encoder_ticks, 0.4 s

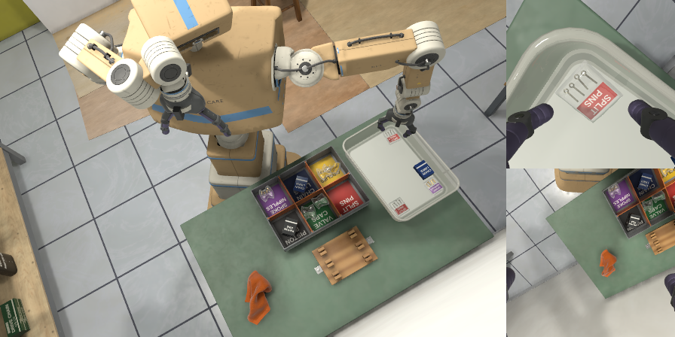R joints 154 -18 -125 51 69 107 -146, 253 44 618, 10 0 -100, 0 100 0, 126, tips 0 -74 146, 0 74 147. L joints 52 104 -146 99 3 -1 -28, -51 592 50, 0 0 -100, 27 96 0, 65, tips 0 41 146, 0 -40 146. Torso joints 647. Base. Camera 658 330 1440, -36 -16 -92, -10 99 -13
3801,1844,629,2631,2837,3270,389,126,0,-74,146,0,74,147,2644,3232,390,3180,2078,2035,1734,65,0,41,146,0,-40,146,647,0,0,2048

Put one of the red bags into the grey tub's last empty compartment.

3800,1843,629,2629,2836,3271,387,126,0,-74,146,0,74,147,2543,3124,361,3132,2221,2024,1810,40,0,28,146,0,-28,146,647,0,0,2048
